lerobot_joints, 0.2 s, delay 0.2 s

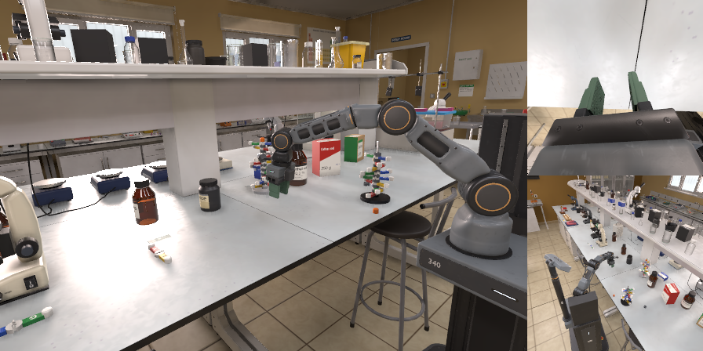R joints 50 43 65 -4 64 21, 434 -467 1038, 5 -15 -99, -94 -34 1, 40. Torso joints 521. Base. Camera 972 378 1369, -48 -84 -26, -86 50 -5
{"j1.pos": 50.2, "j2.pos": 42.8, "j3.pos": 64.7, "j4.pos": -3.8, "j5.pos": 64.4, "j6.pos": 21.3, "grip.pos": 43, "t1.pos": 521.0, "forward.pos": 0.0, "left.pos": 0.0, "turn_left.pos": 0.0}

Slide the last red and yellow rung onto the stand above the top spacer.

{"j1.pos": 41.6, "j2.pos": 50.1, "j3.pos": 57.6, "j4.pos": -15.6, "j5.pos": 53.9, "j6.pos": 40.8, "grip.pos": 43, "t1.pos": 521.1, "forward.pos": -0.1, "left.pos": 0.0, "turn_left.pos": 0.0}
